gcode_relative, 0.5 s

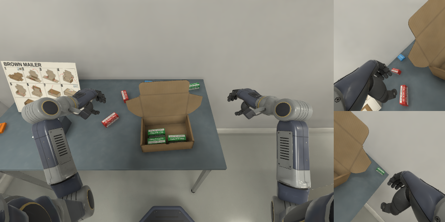R 537 -301 214, 30 8 -95, 92 25 32, 54, tips 15 12 124, 21 81 125, 4 81 125, -12 82 122, -27 84 109. L 533 299 216, 30 -8 -95, -92 24 -31, 41, tips 15 -19 124, 21 -74 125, 4 -75 126, -12 -75 122, -28 -77 109. Base. Head 0 50. Camera 108 -1 690, 64 0 -77, 0 -100 0

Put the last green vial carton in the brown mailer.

T1 G91 G1 X0.7 Y0.1 Z-0.4 A0.0 B0.0 C0.0 S53.8
T2 G91 G1 X0.7 Y0.0 Z-0.4 A0.0 B0.0 C0.0 S40.4
M100 (base) 62.4 14.9 0.0
